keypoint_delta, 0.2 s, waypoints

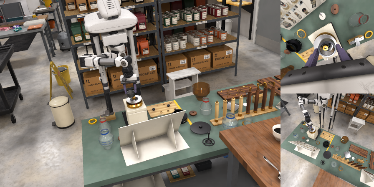R -166 815 1532, -1 100 1, -100 -1 3, 57. Base. Camera 1117, -6 48 88, 99 12 0

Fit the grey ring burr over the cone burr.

R500500499489500500509500500 B482516500
